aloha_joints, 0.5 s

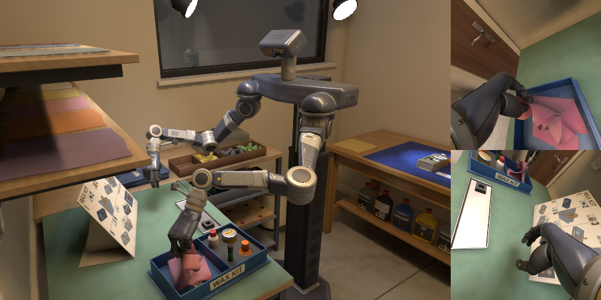R joints 53 50 -48 71 69 -88 -61, 534 -315 923, 0 0 -100, 53 85 0, 40, tips 15 19 125, 24 74 126, 6 75 126, -10 40 66, -22 39 60. L joints 31 70 -82 69 35 -73 67, 651 209 927, 0 0 -100, -91 -42 0, 0, tips 4 -39 123, 23 -45 124, 10 -55 127, -10 -43 56, -22 -42 51. Torso joints 617. Base. Camera 955 988 1576, -49 -80 -35, -85 53 -3
[0.542, 1.213, -1.436, 1.210, 0.603, -1.272, 1.166, 0.00, 0.004, -0.039, 0.123, 0.023, -0.045, 0.124, 0.010, -0.055, 0.127, -0.010, -0.043, 0.056, -0.022, -0.042, 0.051, 0.929, 0.870, -0.829, 1.233, 1.202, -1.542, -1.065, 0.42, 0.015, 0.019, 0.125, 0.024, 0.074, 0.126, 0.006, 0.075, 0.126, -0.010, 0.040, 0.066, -0.022, 0.039, 0.060, 0.617, 0.000, 0.000, 0.000]

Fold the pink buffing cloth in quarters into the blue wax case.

[0.503, 1.196, -1.460, 1.064, 0.639, -1.103, 1.041, 0.00, 0.017, -0.062, 0.115, 0.021, -0.039, 0.121, 0.006, -0.040, 0.119, -0.010, -0.043, 0.056, -0.021, -0.041, 0.051, 0.929, 0.870, -0.829, 1.232, 1.202, -1.542, -1.065, 0.42, 0.015, 0.019, 0.125, 0.024, 0.074, 0.126, 0.006, 0.075, 0.126, -0.010, 0.040, 0.065, -0.021, 0.039, 0.060, 0.617, 0.000, 0.000, 0.000]
